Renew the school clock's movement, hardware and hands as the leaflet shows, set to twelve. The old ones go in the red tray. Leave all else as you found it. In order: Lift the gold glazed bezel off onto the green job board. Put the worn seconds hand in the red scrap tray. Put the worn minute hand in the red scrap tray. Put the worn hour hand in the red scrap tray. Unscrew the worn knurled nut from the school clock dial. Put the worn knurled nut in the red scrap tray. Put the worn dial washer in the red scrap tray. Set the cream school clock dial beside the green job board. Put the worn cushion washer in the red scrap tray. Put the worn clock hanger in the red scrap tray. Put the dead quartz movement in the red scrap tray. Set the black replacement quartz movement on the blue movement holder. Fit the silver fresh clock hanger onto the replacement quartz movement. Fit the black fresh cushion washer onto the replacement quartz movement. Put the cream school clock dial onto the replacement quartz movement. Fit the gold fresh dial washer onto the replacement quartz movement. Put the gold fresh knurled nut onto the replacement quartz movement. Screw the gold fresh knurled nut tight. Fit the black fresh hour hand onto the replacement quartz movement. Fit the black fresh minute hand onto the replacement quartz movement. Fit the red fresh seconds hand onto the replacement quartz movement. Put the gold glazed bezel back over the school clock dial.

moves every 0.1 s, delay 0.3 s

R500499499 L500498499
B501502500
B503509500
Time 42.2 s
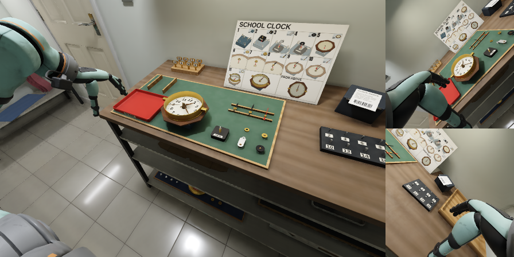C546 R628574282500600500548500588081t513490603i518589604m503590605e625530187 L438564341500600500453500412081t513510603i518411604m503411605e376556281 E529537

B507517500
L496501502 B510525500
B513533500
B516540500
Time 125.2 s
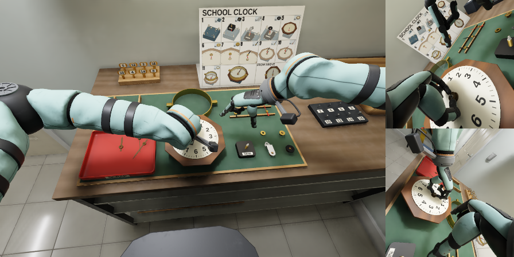C555 R534596327500600500409500541060t513489603i513587605m505536562e619543282 L502612322501600500481500402006t514474590i515449591m506463553e425556299 E495546

L500499500501500500500t501502500
L500499500500506500500t501503500i500498500
L500499500500523501500
L500499500500541501500
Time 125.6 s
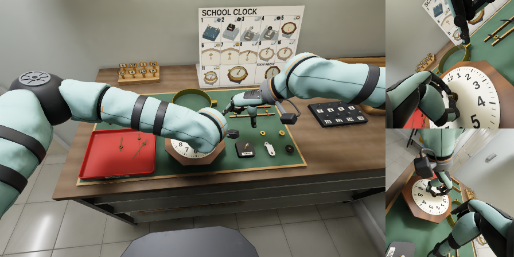C555 R534596327500600500409499541060t513489603i513587605m505536562e618543282 L502612322500600501534501406007t513475590i515449591m506463553e437552301 E495546

L499498499500549500500e456513489
L498498499500551499500t500499500i499498500m500501503
L499499499500552499500
L500500499500552500500m500500505
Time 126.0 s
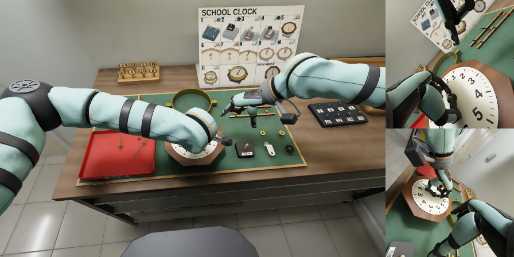C555 R534596327499600500409499541060t513489603i513587605m505536562e618543282 L502612322499600501501501400010t514477590i515447591m506463553e428557299 E495546

L501499500499552500500m500500505
L501498500499552499500m500500505
L500497500500551498500m500500504
L500497500500551499500
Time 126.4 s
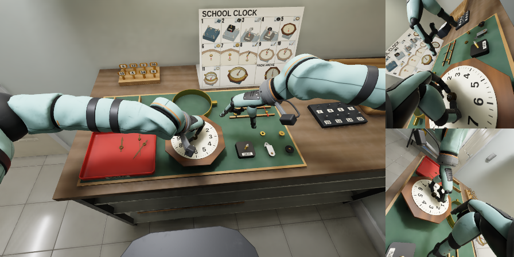C555 R534596327500600500409499541060t513489603i513587605m505536562e619543282 L503613322499600501430500429010t514477590i515445591m506463556e414557295 E495546

L501497499499551499500
L501498498498551499500
L501498497499552500500
L501498497499552500500
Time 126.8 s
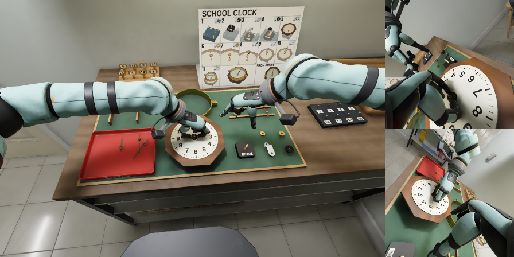C555 R534596327500600500409499541060t513489603i513587605m505536562e619543282 L503613322499600501400499499010t514477590i515445591m506463562e414556295 E495546

L501498497499551500500
L500497497500547500500t500498501i500502501
L500498498500529501500t501495501i501504501
L499498498t501500500i500505500
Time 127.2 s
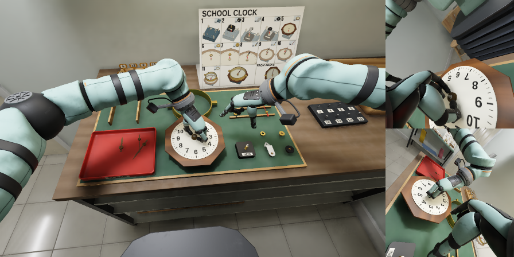C555 R534596327500600500409500542060t513489603i513587605m505536562e619543282 L503613322501600500428501569010t514477590i514445591m506463562e430561298 E495546

L499498498501500501500t500501500i500505500
L499498498501498500500t500498498i500502498
L499498498500498500500t500493497i501504497m500500498
L499499499500494500500t501490495i502507495m500500497
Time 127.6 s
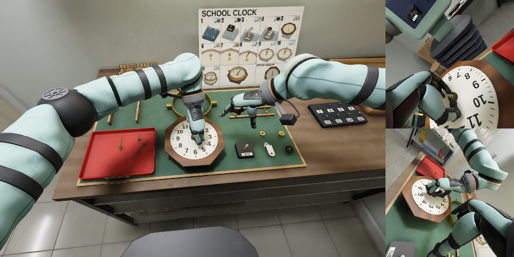C555 R534596327500600500409499542060t513489603i513587605m505536562e618543282 L503613321500600499465501594007t514475591i515448592m506463562e442560299 E495546

L499499499500477500500t501493497i501505497
L499499499500459500500t501493498i501505498m500500497
L498499499500451499500t501494498e455502494
L498499499500449499500t501493497m500500497
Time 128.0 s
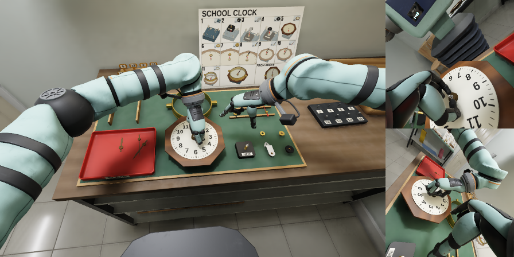C555 R534596327500600500409499541060t513489603i513587605m505536562e618543282 L504613321500600500460500592006t514475590i515449591m506463560e441560299 E495546

L498500499500449499500t502492497i501506498
L499500499501449499500t502491497i501507497m500500497
L499500499501451500500
L499500498500453499500t502491496m500500498
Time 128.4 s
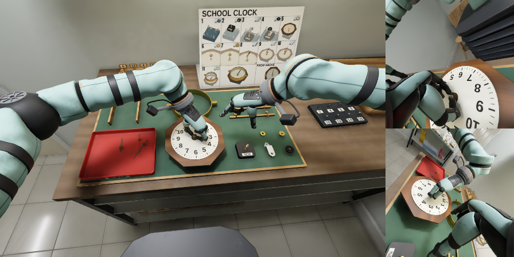C555 R534596327500600500409499541060t513489603i513587605m505536562e619543282 L504613322500600500411500545006t514475590i516449591m506463557e423560297 E495546

L499500498500453499500m500499498
L499500498500452499500
L500500498501451499500
L500499498501450499500
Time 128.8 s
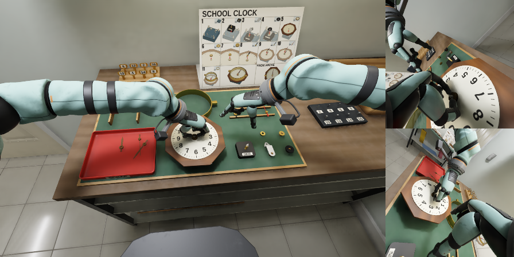C555 R534596327500600500409499541060t513489603i513587605m505536562e619543283 L503613323500600501404500472006t514475590i516449591m506463554e413552295 E495546

L500499498501449499500
L500499499501448500500
L501499499501449500500
L501499499501450501500t502492497e549486509
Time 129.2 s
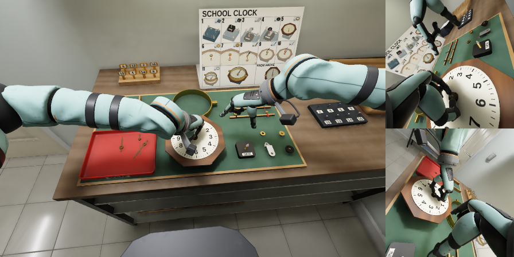C555 R534596327500600500409500541060t513489603i513587605m505536562e619543283 L503613322500600500448500415006t514474590i515449591m506462553e417553296 E495546

L501499499501465501500t501496499i500503499
L501499500t501500500i500499500
L500500500500499501500t500501500
L499500500500502501500t500502500i500498500
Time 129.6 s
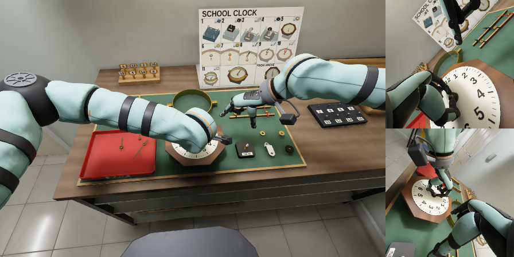C555 R534596327500600500409500541060t513489603i513587605m505536562e619543283 L502612322501600500523500403006t514474590i515449591m506462553e435551301 E495546

L499500500500517501500t500503500
L500499500500537500500
L499499500500548500500t501501500
L498499500500551500500
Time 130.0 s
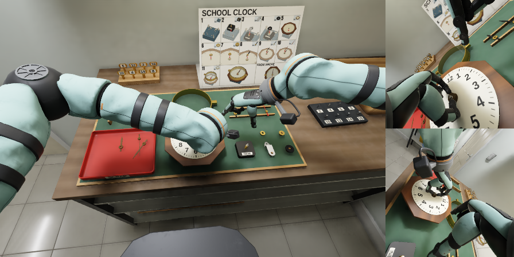C555 R534596327500600500409499542060t513489603i513587605m505536562e618543283 L502612322500600501532501405008t513475590i515448591m506462553e438549301 E495546

L499499499500552500500e463502489
L501498499500552499500
L501498499500551499500t500499500i500498500m500501503
L500499499500550499500m500500505
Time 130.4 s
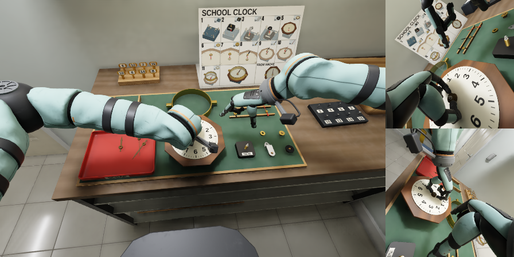C555 R534596327500600500409499541060t513489603i513587605m505536562e619543282 L503613322500600500468500405011t514478590i515447591m506462553e421555297 E495546

L500498500500549499500m500500505
L500497501500548499500i499499500m500500505
L501497500499549499500m499501504
L501498498499551499500
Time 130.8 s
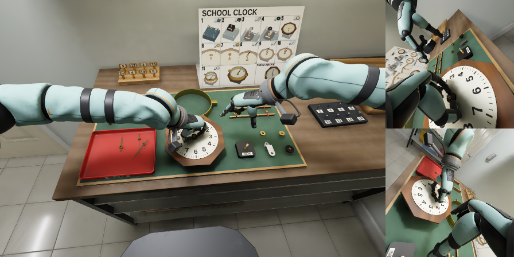C555 R534596327500600500409499542060t513489603i513587605m505536562e619543282 L503613322499600500411500455010t514477590i515445591m506463555e413552295 E495546

L501498497499551499500m500500502
L501498497499551500500
L501498497500552501500m500500501
L500498497500552501500
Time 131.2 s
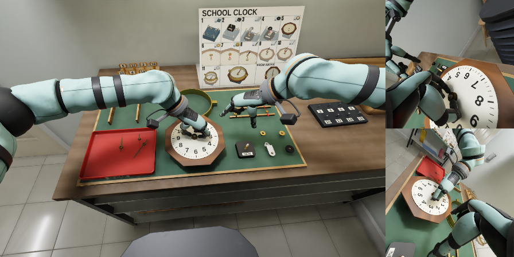C555 R534596327500600500409499541060t513489603i513587605m505536562e619543282 L503613322500600501404500527010t514477590i514444591m505464561e418557296 E495546

L500498498500539501500t500499500i500505500m500500501
L500498498500518501500t500500501
L499498498
L498498498500500500500t500499500i500500499
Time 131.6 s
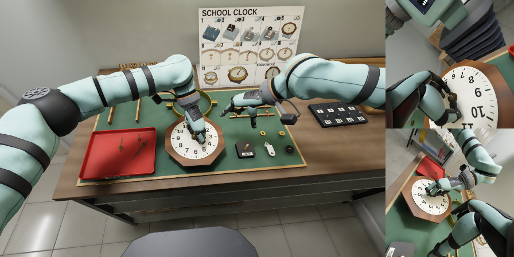C555 R534596327500600500409499542060t513489603i513587605m505536562e618543282 L503613321501600500451501587010t514477590i514444591m505463562e437559299 E495546

Lt501495498i501503498m500500499
Lt501492497i501506497m500500497
L500499499t501491496i501508496
Lt501492497i501507497m500500497
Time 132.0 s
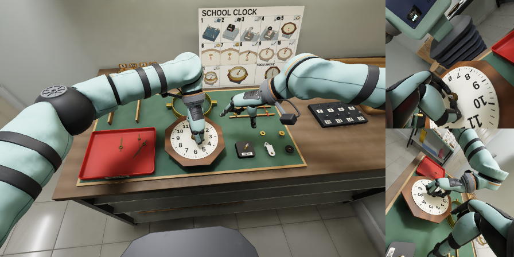C555 R534596327500600500409499541060t513489603i513587605m505536562e618543282 L504612321500600499465501594008t514477591i515448592m505463562e442559300 E495546

Lt501491497i502508497m500500497
L499499499500488500500
L499499499500467500500m500500497
L499500500500453500500
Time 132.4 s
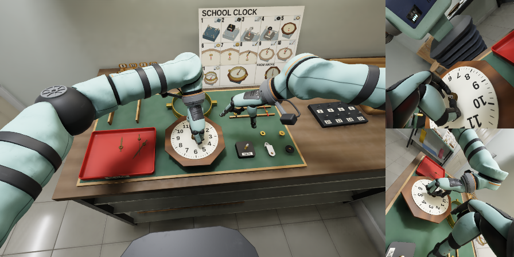C555 R534596327500600500409499541060t513489603i513587605m505536562e618543282 L504612321500600499465501594006t515475590i515449591m505463560e442559300 E495546

L498500500500449499500
L498500499501448499500m500500498
L498500499501448500500
L498500500500449499500
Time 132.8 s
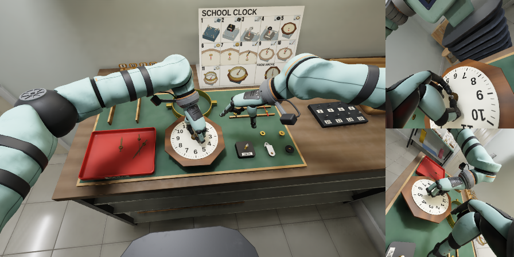C555 R534596327499600500409499541060t513489603i513587605m505536562e618543282 L504612322500600499429500571006t515475590i517450591m505463556e431560299 E495546

L498500499500450499500m500499498
L498500498500451499500
L498500498500451499500
L498500498501451499500
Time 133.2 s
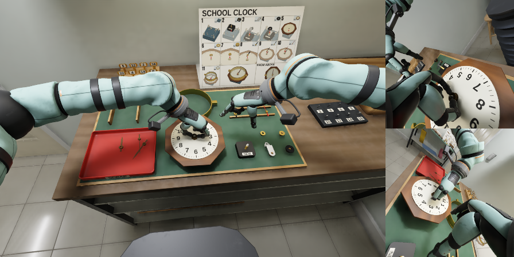C555 R534596327500600500409499541060t513489603i513587605m505536562e619543282 L503612323499600500400499500006t514475590i517450591m506463554e415556295 E495546

L499500498502450499500
L499500498501448499500
L499500498501448499500
L500500498501449500500
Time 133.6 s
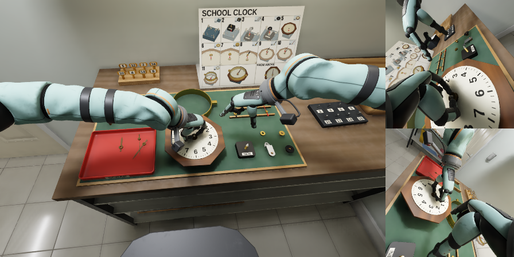C555 R534596327500600500409499541060t513489603i513587605m505536562e619543282 L503612322499600500426500432006t514475590i516449591m506462553e414552295 E495546

L500500498501449500500
L500499498501457500500t501495498i500505498
L500499499501478501500t501499500i500501500
Lt500501500i500499500
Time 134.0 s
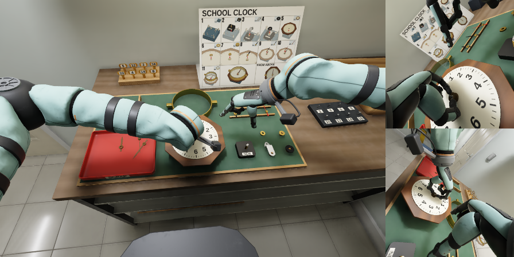C555 R534596327500600500409499541060t513489603i513587605m505536562e619543283 L502612322501600500496500400006t514475590i516449591m506462553e427553299 E495546

L500499499500501501500t500502500i500498500
L500499500500510500500t500503500i500497500
L500499500500529500500i500498500
L499499500500544500500e459516493
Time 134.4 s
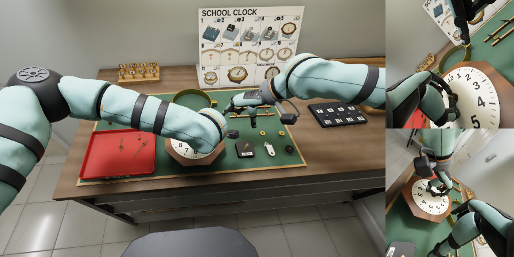C555 R534596327500600500409499542060t513489603i513587605m505536562e618543282 L502612322500600501534501406007t513475590i516449592m506462553e437550301 E495546

L498499499500550500500t501500500i500499500m500501502
L499499499500552500500t501499500i499499500m500501504
L500498500500552499500i499499500m500501506
L500499499500551499500m500501506e475491492
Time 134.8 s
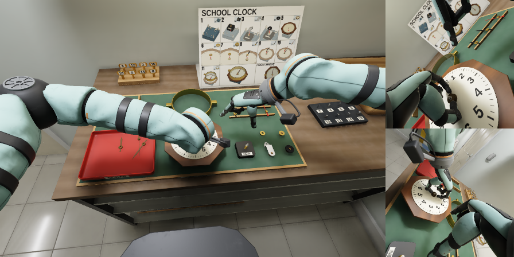C555 R534596327499600500409499541060t513489603i513587605m505536562e618543282 L502612322500600500495500400011t513478590i516446592m506462553e427554299 E495546

L500499499499550499500i499499500m500500505
L500498500499549499500
L501497500500548499500m500499502e504503501
L501497500500549499500
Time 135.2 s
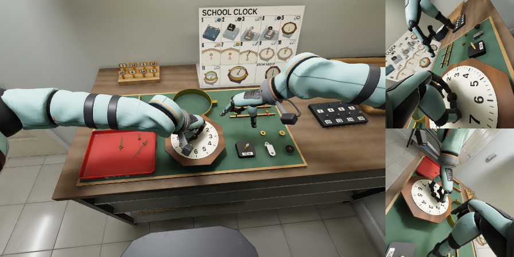C555 R534596327500600500409499541060t513489603i513587605m505536562e619543282 L503613322499600501426500433010t514477590i515445592m506464558e414554295 E495546

L501497498499550499500
L501498498499551499500
L501498498499552500500
L500498497499551501500
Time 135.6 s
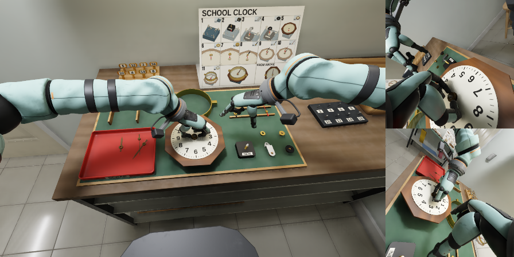C555 R534596327500600500409499542060t513489603i513587605m505536562e619543282 L503613322499600501400499501011t514477590i515445592m505463562e415554295 E495546

L500498497499551501500
L500498497500546501500t500497500i500503500
L499498498500526501500t500498500i500505500
Lt500500501
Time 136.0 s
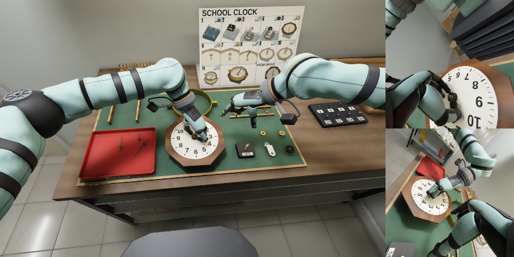C555 R534596327500600500409500542060t513489603i513587605m505536562e619543282 L504612321501600500429501571011t514477590i515444592m506463562e430560298 E495546

L498499498501499501500t500501500e503504500
Lt500497499i500502499e501507499
L499499499500498500500t501493497i501505497m500500498
L500499499500493500500t501490496i502507496m500500497
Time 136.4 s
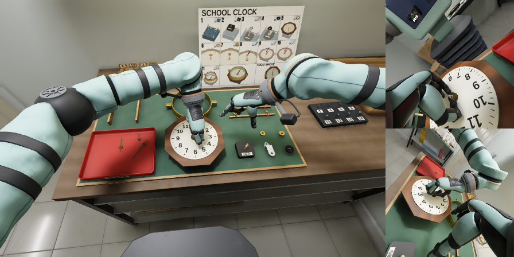C555 R534596327500600500409499541060t513489603i513587605m505536562e618543282 L503612321501600499465501594008t515476591i515448592m506463562e442559300 E495546

L500498499500475500500
L499498499500457500500t501490496i501508496m500500497
L498499499500450499500
L498499499501449499500m500500497
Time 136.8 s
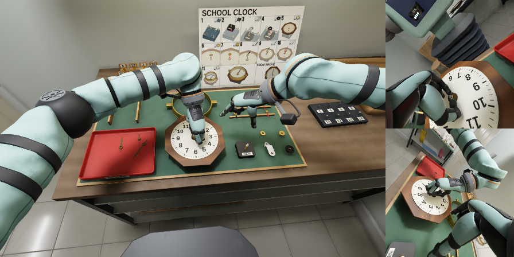C555 R534596327500600500409499541060t513489603i513587605m505536562e618543282 L504612321500600499459501591007t515475590i515449591m506463560e440561299 E495546

L499499499501449499500e461494491
L499499499500449499500
L498499499500449499500m500500498
L498499499500449499500e487486497
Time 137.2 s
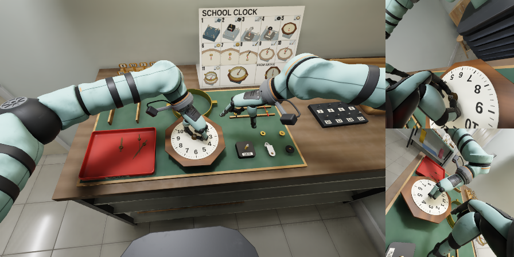C555 R534596327500600500409499541060t513489603i513587605m505536562e619543282 L504612322500600500414500551006t515475590i515449591m506463557e422563296 E495546

L498500498500450499500
L499499498501450499500m500499498
L499499498501449499500
L499499498501448499500
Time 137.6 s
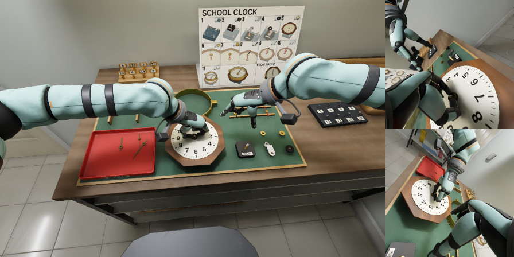C555 R534596327500600500409499541060t513489603i513587605m505536562e619543282 L503612322500600500406500467006t515475590i515449591m506463555e412556294 E495546

L499499498501449500500
L500499498501449500500
L500499498501449500500e546490511
L500498499501455501500t501494498i501506498
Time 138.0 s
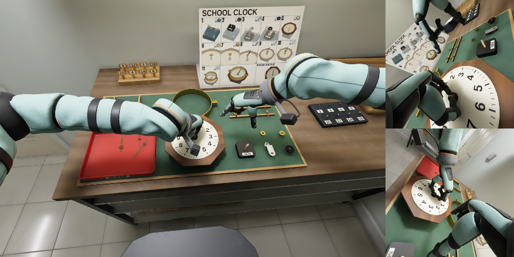C555 R534596327500600500409499541060t513489603i513587605m505536562e619543282 L502612322501600500456500410007t515474590i515449591m506462553e418558296 E495546

L500498499501474501500t500498499i500502499
L500498499501493501500t500501500i500499500
Li500499500
L499499499500507501500t501503500i500498500
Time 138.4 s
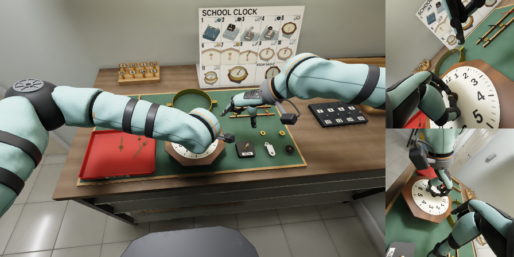C555 R534596327500600500409499541060t513489603i513587605m505536562e619543282 L502612322501600501528500404007t515474590i515449591m506462553e435554300 E495546

L500499500500525501500
L499499500500541500500t500502500
L499499500500549500500t500499500i500498500m500501502
L499499500500551500500m500500505
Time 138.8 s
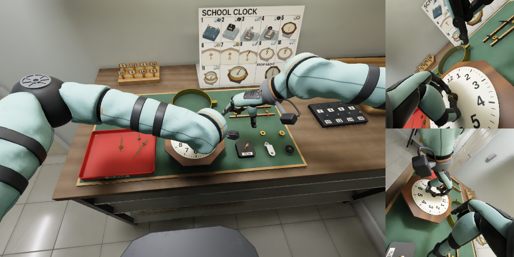C555 R534596327500600500409499541060t513489603i513587605m505536562e618543282 L502612322500600501530501404009t514476590i515447592m506462553e436554300 E495546

L500499499500551499500t500499500m500500505
L500499499500551499500m500500505
L500498499499551500500m500501503
L500498500499550500500
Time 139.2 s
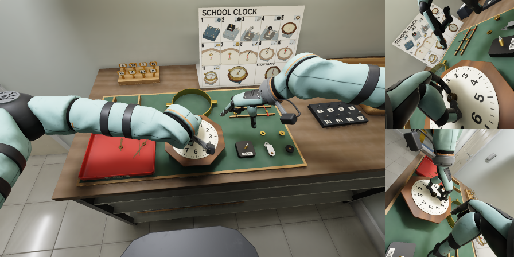C555 R534596327500600500409499541060t513489603i513587605m505536562e619543282 L503612322499600501462500407010t515477590i515445592m506463555e419560296 E495546

L500497500500550499500m500501502
L501498500499550498500
L501498499499550499500m500500502
L501498498499551499500
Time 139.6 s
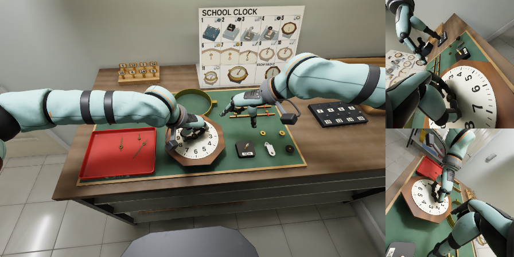C555 R534596327500600500409499542060t513489603i513587605m505536562e619543282 L503613322499600501408499460010t515476590i515445592m506463560e412556294 E495546

L501498497499551500500
L501498497499546500500t500497500i500503500
L500498498499526500500t499499500i500505500
L500498498t499500500i500505500
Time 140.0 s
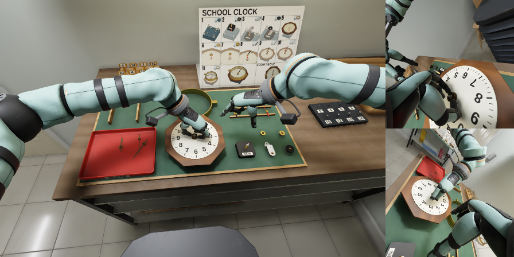C555 R534596327500600500409500542060t513489603i513587605m505536562e619543282 L503612322500600501406500535010t515476590i515445592m506464562e420561296 E495546

Li500501500
Lt500496498i500502498
Lt501492497i501505497m500500497
Lt501490496i501507496
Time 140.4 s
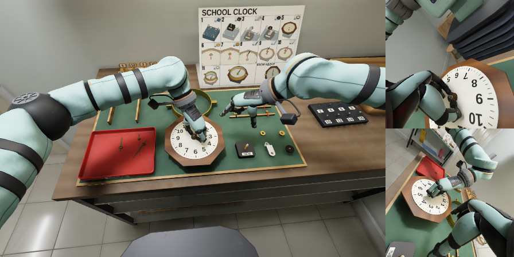C555 R534596327500600500409499542060t513489603i513587605m505536562e618543282 L503612321501600499429501570008t515476591i515449592m506463562e429562298 E495546

hold
L499498499501488500500t501491497i502508497m500500497
L499498499501470500500
L499498499500460500500t501491497m500500497
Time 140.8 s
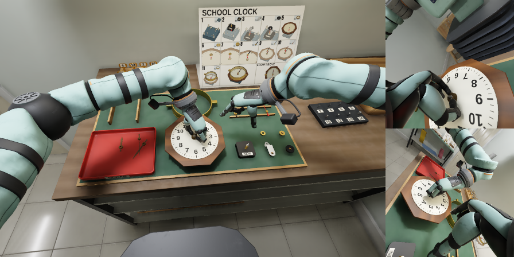C555 R534596327500600500409499541060t513489603i513587605m505536562e619543282 L504612321501600499428501570006t515475590i515449591m506463559e430561298 E495546

L499499499500457499500m500500497e471491493
L498499499501457499500
L498499499501457500500
L499499499500461500500i500508496m500499498
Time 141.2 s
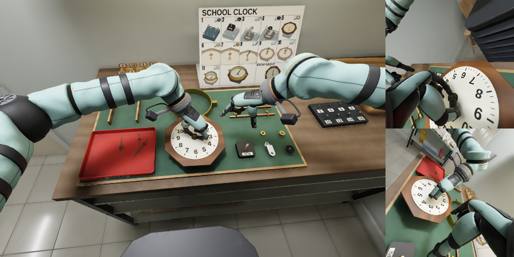C555 R534596327500600500409499541060t513489603i513587605m505536562e619543282 L504612322500600500405500531006t514475590i516450591m506463556e421561296 E495546

L499499499500468499500
L499499499500472499500
L499499499501472499500
L499498499501472500500
